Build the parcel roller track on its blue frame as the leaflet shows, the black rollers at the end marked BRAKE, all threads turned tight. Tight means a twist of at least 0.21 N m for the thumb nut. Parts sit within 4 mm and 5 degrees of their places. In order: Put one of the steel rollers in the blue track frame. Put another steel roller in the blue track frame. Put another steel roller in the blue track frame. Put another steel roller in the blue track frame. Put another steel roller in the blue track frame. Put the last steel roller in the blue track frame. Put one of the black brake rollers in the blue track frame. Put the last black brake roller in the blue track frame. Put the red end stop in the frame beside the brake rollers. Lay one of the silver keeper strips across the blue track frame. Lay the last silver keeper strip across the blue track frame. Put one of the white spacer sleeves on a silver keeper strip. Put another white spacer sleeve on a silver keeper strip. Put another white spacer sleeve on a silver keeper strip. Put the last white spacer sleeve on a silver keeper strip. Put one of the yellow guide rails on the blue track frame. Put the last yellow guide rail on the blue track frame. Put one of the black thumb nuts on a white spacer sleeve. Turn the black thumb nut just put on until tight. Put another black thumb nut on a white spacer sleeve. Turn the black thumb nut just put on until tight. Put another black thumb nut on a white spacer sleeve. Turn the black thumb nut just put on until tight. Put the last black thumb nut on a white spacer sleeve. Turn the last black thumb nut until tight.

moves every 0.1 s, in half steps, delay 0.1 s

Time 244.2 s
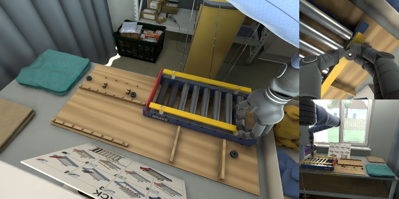C554 R586628314500600500517500401015t500480675i515512676m485522678e504504373

hold
R498494499
hold
R498496499499502502500t500521491m500478491
hold
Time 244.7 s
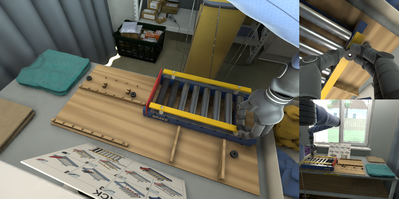C554 R587628314500600500512500401014t500480675i515511676m485521678e505504373

Rt500516494i500497499m500483494
R498494499500502500500t500505498i500499499m500494498
Rt500499500i500501500m500501500
Rt500498500i500502500m500502500
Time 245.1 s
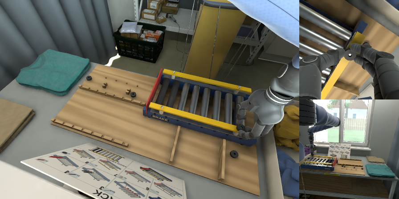C554 R587628314500600500512500401017t500478676i515512676m485523678e505504373

Rt500497500i500504500m500503500
Rt500496500i500505500m500504500
Rt500494500i500513501
R497498501t500496500i500515501m500501500
Ri500515502
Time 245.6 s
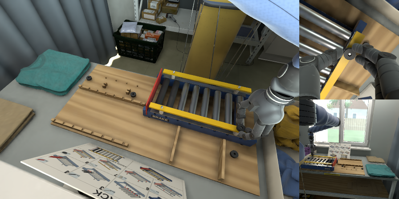C554 R586628314500600500511500401029t500473676i515521677m485527678e504504373

Ri500505501
R504494502t500499501i500501501
R501478503t500502499i500496499m500497499e503474499
R492462509500498500500t500501501i500497500m500499500e497444503
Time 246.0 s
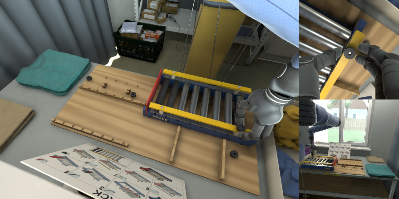C554 R586627314500600500511500401034t500471676i515529678m485527678e505501373

R461462525500484500500t500503499i500497499m500497499e466446518
R430476542500470500500t500500501i500499500m500501500e436466534
R414490550500462500500e424480542
R411496551502456501500e422482545
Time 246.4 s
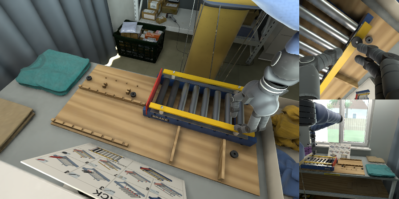C554 R575621320500600499526499404030t500473676i515526678m485525677e492491380

R414498550502454501500e423484550
R414498550502456501500e429484550
R414496550502456501500e421498558
R412496550502456501500
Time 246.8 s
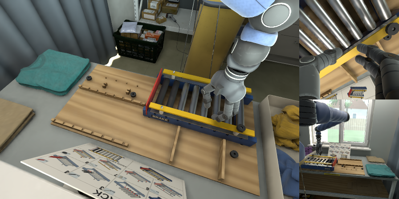C554 R555621332500600500558500419031t500472677i515526678m485526678e474488392

R411500551502456501500
R411498551499456502500
R413498552501456503500e435486566
R414496550502454501500e442484566
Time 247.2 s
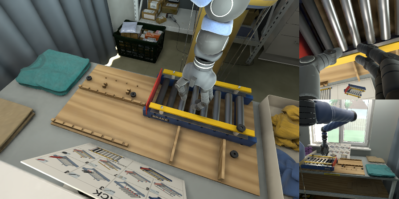C554 R537621342500600499580500440031t500472677i515526678m485526678e462487403

R412496550502454501500e445486568
R411498551501456503500e446490571
R412496550501456503500e444498576
R413498552502456501500e440512585
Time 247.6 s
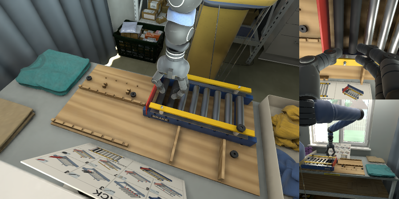C554 R514621354500600500597500475031t500472677i515526678m485526678e446483424

R411498551500456500500e446512588
R412500550499456502500e447530590
R416512549501460503500e454538583
R420530546501464503500e463530573
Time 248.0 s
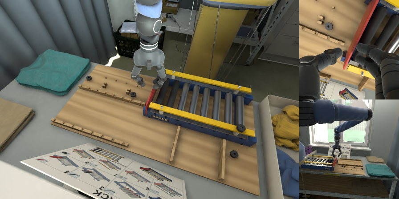C554 R494622365500600500600500509031t500472677i515526678m485526678e434488444

R432550538501474503500e473530554
R447564532499486502500e483534536
R467560521500494500500e487544525
R482542512e490546519
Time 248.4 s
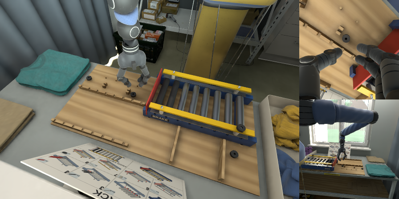C554 R480632373500600500597500525031t500472677i515526678m485526678e430493452

R491520505499500502500e495530511
hold
hold
hold
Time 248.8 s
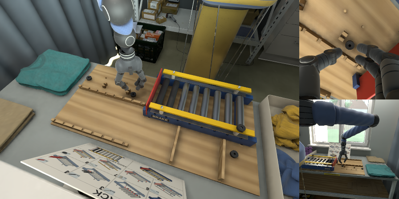C554 R477639374500600500597500526031t500472677i515526678m485526678e429499455

hold
hold
R504518502
R504538502
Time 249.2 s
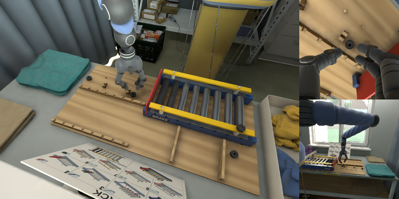C554 R477639374500600500597500526031t500472677i515526678m485526678e429500454

R502550501
R502554501
R503546503
R501530503
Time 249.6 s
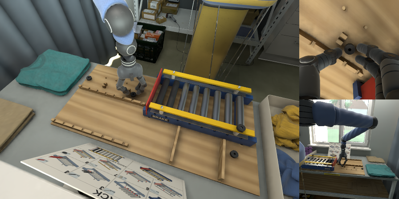C554 R478651375500600501597500526031t500472677i515526678m485526678e430506451

R502512501
hold
hold
Rt500505500i500497501m500497501
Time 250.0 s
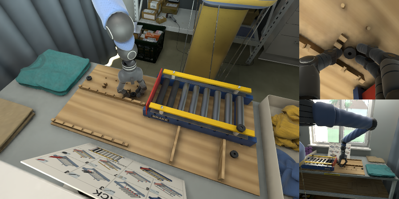C554 R477654375499600500597501526031t500472677i515526678m485526678e430507450

Ri500496501m500496501
Rt500506499i500495500m500495500
Rt500506500i500494500m500494500
Rt500505500i500494500m500494500
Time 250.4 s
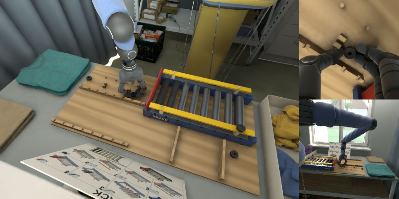C554 R478654375500600500597500526025t500477677i515524678m485524679e430507450

R500500500500502500500t500505500m500494500
Rt500499499i500493499m500499499
Rt500504498i500496498m500495498
Rt500512495i500491496m500489496
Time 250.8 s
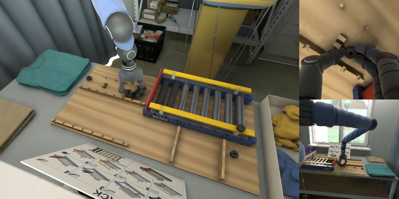C554 R478653375501600501597499525020t500479677i515522679m485522679e430507450

Rt500519493i500486495m500485495
Rt500521492i500485495m500484495
Rt500519492m500484494
Rm500483494
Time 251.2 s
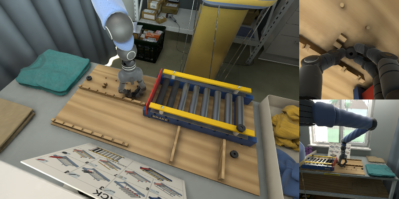C554 R477654374500600501597500525016t500482676i515520678m485521678e430507450

hold
hold
R501478503e499488502
R504454502e497478507
R510426496e495468513
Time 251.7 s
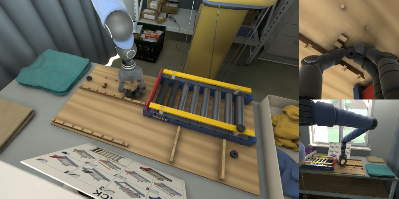C554 R477649374500600500597500525016t500482676i515520678m485520678e430504451

R515406491500498500500
R520398484500496500500
R525402478500490500500e505456493
R531418472502466501500
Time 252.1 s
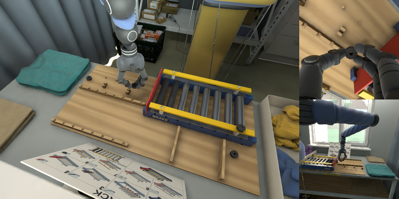C554 R481629371500600499596500529016t500482676i515520678m485520678e429495453

R534438471502440501500
R533466473502424501500
R530488476502420501500e520480458
R527496477501418503500
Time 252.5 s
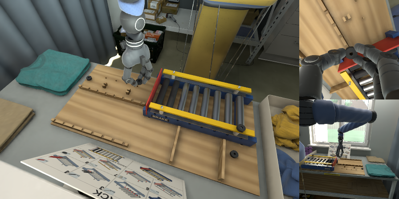C554 R487621365500600501573499569016t500482676i515520678m485520678e432490447

R526496479499418502500
R526496479500418500500e514490471
R526496480500418500500e518486468
R526496479500418500500e522488464
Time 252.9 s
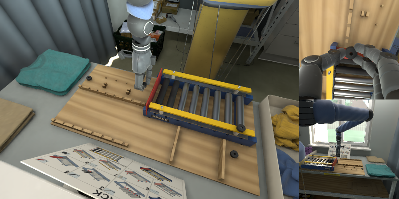C554 R493621359500600501510499600016t500482676i515520678m485520678e438485437

R527496477500418500500e521488465
R528498479500418500500e520488467
R528498479500418500500e523486466
R526496479500418500500e512510477
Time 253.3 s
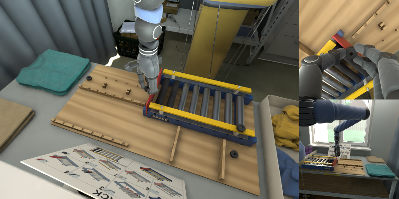C554 R499621354500600501449499586016t500482676i515520678m485520678e443481429

R526494479498418499500e511520479
R526496480498418499500e514508478
R526496479500418500500e521492470
R526496479499418502500e528486464
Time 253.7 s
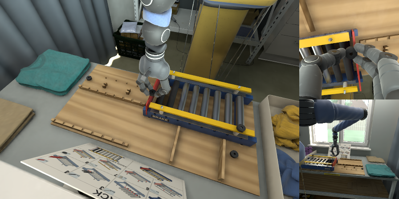C554 R504620349500600501408500538016t500482676i515520678m485520678e447482423

R527496477499418502500e527486466
R528496479500418500500e526488470
R523496482500424500500e524486473
R520496484500440500500
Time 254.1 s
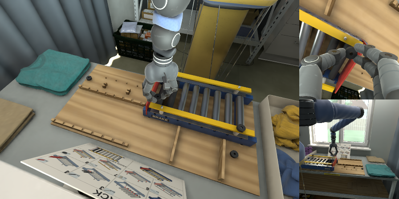C554 R509620344499600500403499477016t500482676i515520678m485520678e453478416

R515496491500458500500
R508498497500480500500
hold
R504498502498500499500
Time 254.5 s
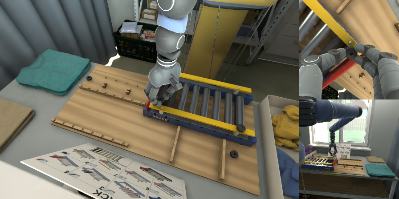C554 R511620342499600500409500459016t500482676i515520678m485520678e455476414

R504496502
R502498501500500500500
R506504496499498502500
R512512492496496505500
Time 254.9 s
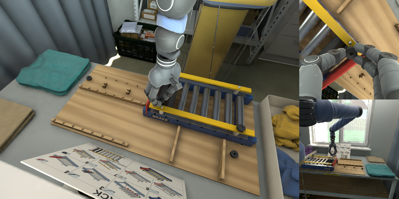C554 R511621342499600500409499458016t500482676i515520678m485520678e455477414

R514514488496496505500
R511514489497496503500
R507512494497498503500
R504512502
